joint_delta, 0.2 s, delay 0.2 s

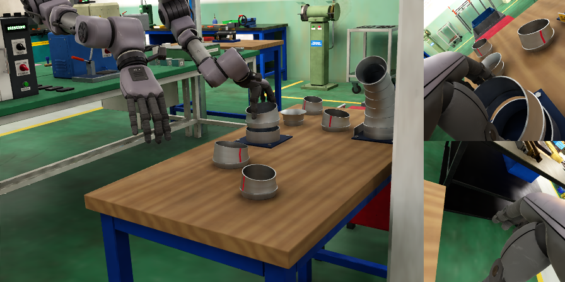R joints 30 -15 52 159 46 -167, 623 0 215, 0 0 -100, 100 0 0, 96, tips 15 -12 123, 26 105 124, 5 106 125, -16 106 122, -40 102 103. L joints -17 15 75 -27 -84 129, 187 515 109, -7 17 -98, 47 -86 -18, 96, tips 15 8 123, 26 -106 124, 5 -107 125, -16 -102 122, -39 -99 105. Torso joints 786. Base. Camera 1634 -311 485, -88 39 -28, 42 91 -5

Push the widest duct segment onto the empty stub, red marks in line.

R501500498500499501500 L520495466495508479488t501472502i499518504m500513502r500504501l500500500
